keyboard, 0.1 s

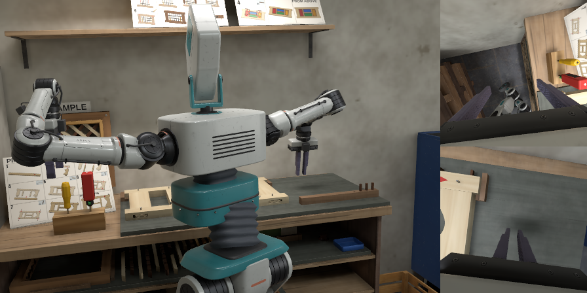R 362 518 1997, -4 99 17, 98 0 21, 21. L -540 314 1359, 0 100 0, -17 0 98, 128. Base. Camera 620, -1 19 98, 100 4 0

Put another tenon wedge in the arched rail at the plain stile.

R> d23 s15 k1
